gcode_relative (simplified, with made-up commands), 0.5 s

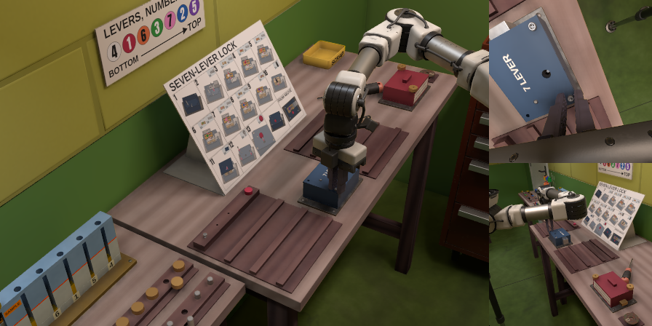R 527 231 53, -1 0 -100, -99 10 1, 12. Base. Camera 15 1150 882, 52 -61 -59, -78 -63 -4

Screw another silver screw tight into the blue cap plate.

G91 G1 X0.3 Y-0.3 Z0.2 A0.6 B-0.4 C61.1 S12.5
